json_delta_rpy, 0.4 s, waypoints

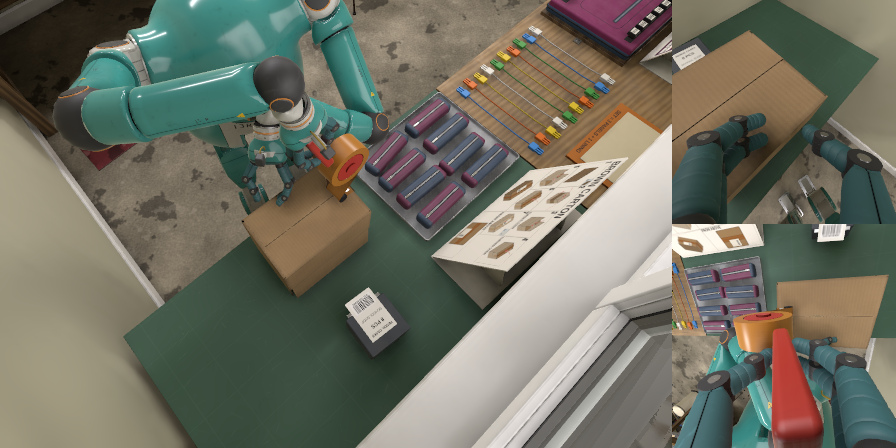R 432 43 422, -6 22 -97, 20 -95 -23, 16, tips 0 -17 145, 12 16 146, -12 16 146. L 365 -71 214, 54 -37 -76, -58 -81 -2, 38, tips 0 29 145, 12 -28 146, -12 -25 144. Base. Camera 832 -116 1096, -34 16 -93, 47 88 -2

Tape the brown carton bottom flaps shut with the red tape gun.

{"right": {"position": {"x": 12.4, "y": -56.3, "z": -1.7}, "rotation": {"roll": 0.1, "pitch": 0.0, "yaw": -0.1}, "grip": 0.01, "thumb": {"thumb_x": 0.0, "thumb_y": 19.5, "thumb_z": -9.1}, "index": {"index_x": 0.0, "index_y": -13.8, "index_z": -4.9}, "middle": {"middle_x": 0.0, "middle_y": -14.3, "middle_z": -5.1}}, "left": {"position": {"x": 1.3, "y": -0.5, "z": -10.1}, "rotation": {"roll": -0.5, "pitch": 0.9, "yaw": 0.1}, "grip": 0.33, "thumb": {"thumb_x": 0.0, "thumb_y": -0.1, "thumb_z": -0.1}, "index": {"index_x": 0.0, "index_y": 0.3, "index_z": -0.1}, "middle": {"middle_x": 0.0, "middle_y": -7.4, "middle_z": 5.0}}}
